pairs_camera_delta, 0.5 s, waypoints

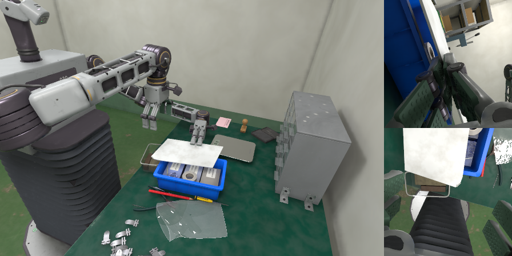R -125 -27 794, -5 85 53, -35 48 -80, 112. L 19 70 949, -17 52 -84, 5 -84 -53, 2. Camera 667, 5 -85 -53

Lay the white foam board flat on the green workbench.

R: position x=+0 y=+0 z=+0 rotation rx=+0.0 ry=+0.0 rz=-0.1 | L: position x=-20 y=-80 z=+106 rotation rx=+5.1 ry=-27.2 rz=-15.7 grip=-2
